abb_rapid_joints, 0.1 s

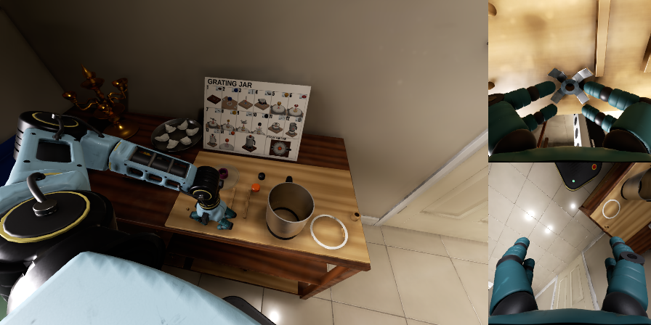R joints 155 60 -116 101 -53 115 161, 365 -299 480, 0 0 -100, 48 88 0, 112, tips 19 -66 131, 19 66 131, -19 66 131, -19 -66 131. L joints 69 77 -109 130 -122 64 -12, 297 274 9, -1 0 -100, 28 -96 0, 33, tips 19 25 109, 19 -25 109, -19 -25 109, -19 25 109. Torso joints 709. Base. Head 33 49. Camera 119 42 626, 55 36 -75, 54 -84 0
T_ROB_R: MoveAbsJ [154.8,60.2,-115.6,101.0,-53.4,115.2,160.8], vmax, fine, tool0;
T_ROB_R: g_MoveTo 111.7;
T_ROB_R: Set_thumb [18.6,-65.9,131.2];
T_ROB_R: Set_index [18.6,65.7,131.2];
T_ROB_R: Set_middle [-18.6,65.8,131.2];
T_ROB_R: Set_ring [-18.6,-65.7,131.2];
T_ROB_L: MoveAbsJ [68.9,77.0,-109.4,130.2,-121.7,64.1,-12.2], vmax, fine, tool0;
T_ROB_L: g_MoveTo 33.3;
T_ROB_L: Set_thumb [18.6,24.8,109.4];
T_ROB_L: Set_index [18.6,-24.7,109.3];
T_ROB_L: Set_middle [-18.6,-24.7,109.5];
T_ROB_L: Set_ring [-18.6,24.8,109.3];
Set_torso [708.9];
Set_base [0.0,0.0,0.0];
Set_head [32.8,48.7];

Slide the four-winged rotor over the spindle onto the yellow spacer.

T_ROB_R: Set_middle [-18.6,65.7,131.2];
T_ROB_L: MoveAbsJ [68.4,76.8,-109.4,129.9,-122.1,63.7,-12.1], vmax, fine, tool0;
T_ROB_L: g_MoveTo 33.4;
T_ROB_L: Set_thumb [18.6,24.8,109.3];
T_ROB_L: Set_index [18.6,-24.8,109.2];
T_ROB_L: Set_middle [-18.6,-24.5,109.8];
T_ROB_L: Set_ring [-18.6,24.9,109.2];
Set_base [0.1,-0.2,0.0];
